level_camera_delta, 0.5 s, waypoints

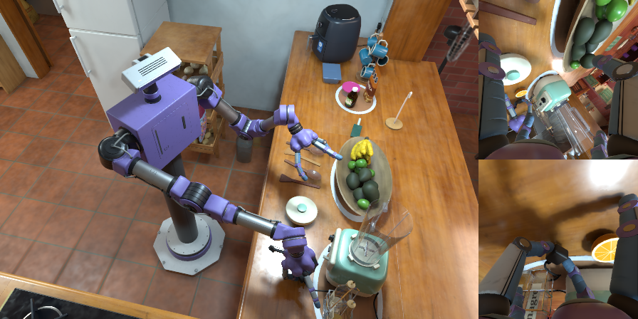R 255 1316 461, 23 96 -16, 93 -17 34, 30, tips 0 -25 178, 137 0 165, 0 25 177, -137 0 165. L 353 1125 890, 54 64 -54, 70 0 71, 175, tips 0 97 179, 140 0 163, 0 -97 179, -144 0 160. Camera 2275, 0 77 63, 100 0 0

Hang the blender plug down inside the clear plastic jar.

R499459494500500500485t500520489i484500510m500472484r516500510 L500500500500500500501t500500500i506500494m500500500r497500497
